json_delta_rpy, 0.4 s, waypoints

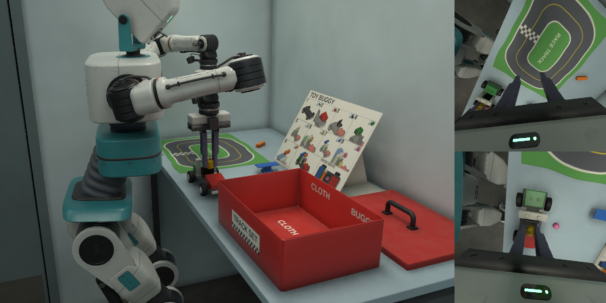R 293 -18 868, 0 0 -100, 98 20 0, 22. L 339 271 966, 0 0 -100, 63 78 0, 54. Base. Camera 66 -1469 1375, 18 93 -30, 98 -19 -1

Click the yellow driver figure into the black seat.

{"right": {"position": {"x": 0.6, "y": 0.7, "z": -26.0}, "rotation": {"roll": 0.1, "pitch": 0.0, "yaw": 0.0}, "grip": 0.00}, "left": {"position": {"x": 0.2, "y": 0.0, "z": -0.4}}, "base": {"forward": -0.2, "left": 0.0, "turn_left": 0.0}}
